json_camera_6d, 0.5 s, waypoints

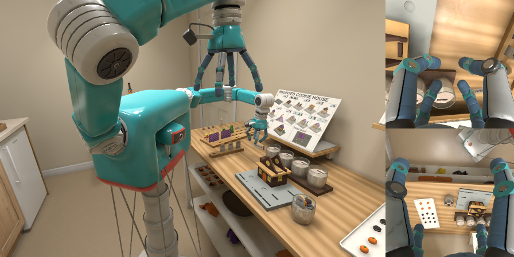R 78 -98 466, 5 94 33, 35 -33 88, 126, tips 0 -73 123, 72 0 123, 0 72 123, -72 0 123. L 326 58 1045, -5 88 47, -97 -16 18, 37, tips 0 25 123, 25 0 123, 0 -25 123, -25 0 123. Base. Camera 598, -5 -94 -33
{"right": {"position": [0.078, -0.098, 0.466], "rotation": [-0.934, -0.078, 0.349, 0.355, -0.328, 0.876], "gripper": 0.126, "thumb": [0.000, -0.073, 0.123], "index": [0.072, 0.000, 0.123], "middle": [0.000, 0.072, 0.123], "ring": [-0.072, 0.000, 0.123]}, "left": {"position": [0.326, 0.058, 1.045], "rotation": [-0.232, 0.449, -0.863, -0.971, -0.155, 0.181], "gripper": 0.037, "thumb": [0.000, 0.025, 0.123], "index": [0.025, 0.000, 0.123], "middle": [0.000, -0.025, 0.123], "ring": [-0.025, 0.000, 0.123]}, "base": [0.000, 0.000, 0.000]}

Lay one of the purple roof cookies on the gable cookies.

{"right": {"position": [0.078, -0.099, 0.467], "rotation": [-0.934, -0.077, 0.349, 0.354, -0.328, 0.876], "gripper": 0.126, "thumb": [0.000, -0.073, 0.123], "index": [0.072, 0.000, 0.123], "middle": [0.000, 0.072, 0.123], "ring": [-0.072, 0.000, 0.123]}, "left": {"position": [0.289, 0.008, 1.235], "rotation": [0.096, 0.665, -0.740, -0.981, -0.061, -0.183], "gripper": 0.038, "thumb": [0.000, 0.026, 0.123], "index": [0.026, 0.000, 0.123], "middle": [0.000, -0.025, 0.123], "ring": [-0.026, 0.000, 0.123]}, "base": [0.000, 0.000, 0.000]}
